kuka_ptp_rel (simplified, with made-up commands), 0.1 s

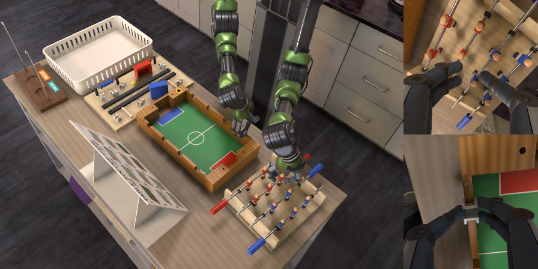R joints -47 38 48 34 -105 48, 427 257 944, 4 16 -99, 100 -2 4, 14, tips 0 -16 144, 12 15 146, -12 15 146. L joints 28 28 78 -36 -103 -104, 537 524 1021, -1 -10 -99, -41 91 -9, 23, tips 0 21 145, 12 -20 147, -12 -20 147. Torso joints 763. Base. Camera 1176 781 2056, -43 -44 -78, -72 69 1

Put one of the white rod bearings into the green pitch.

R: PTP_REL {A1 0.01, A2 0.25, A3 -0.93, A4 -0.10, A5 0.56, A6 -0.41}
R: GRIP(0.6)
L: GRIP(23.7)
